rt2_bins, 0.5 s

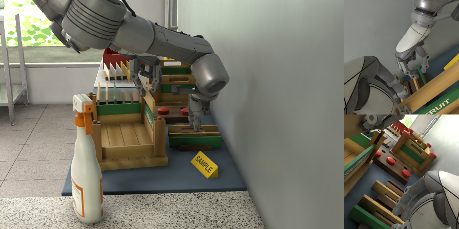R 635 -233 878, 4 17 -99, 21 96 17, 12, tips 16 36 134, 26 65 135, 7 65 135, -11 43 71. L 506 -171 968, 6 -2 -100, -99 10 -6, 2, tips 17 -40 134, 26 -59 135, 7 -58 135, -11 -46 60. Base. Camera 229 -1400 1336, 26 91 -33, 96 -27 1

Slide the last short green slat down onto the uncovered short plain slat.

0 128 128 128 128 128 128 224 128 128 128 128 128 128 128 128 128 128 128 128 138 128 118 124 128 125 255 128 128 128 128 128 128 128 128 128 128 128 128 128 128 128
